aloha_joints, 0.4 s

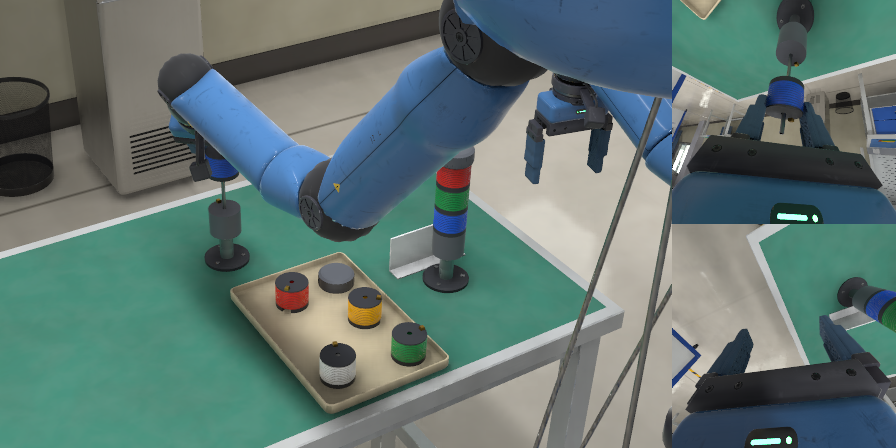R joints -10 17 96 0 -113 10, 522 -141 181, 0 0 -100, 0 100 0, 94. L joints 21 31 70 28 -78 -51, 694 344 198, 51 -29 -81, 49 87 0, 48. Torso joints 785. Base. Camera -735 646 1045, 79 -27 -56, -32 -95 1
[0.368, 0.535, 1.225, 0.484, -1.354, -0.891, 0.51, -0.168, 0.297, 1.681, 0.000, -1.978, 0.168, 1.00, 0.785, 0.000, 0.000, 0.000]

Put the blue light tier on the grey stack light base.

[0.368, 0.535, 1.065, 0.505, -1.212, -0.968, 0.40, -0.168, 0.297, 1.681, 0.000, -1.978, 0.168, 1.00, 0.785, 0.000, 0.000, 0.000]
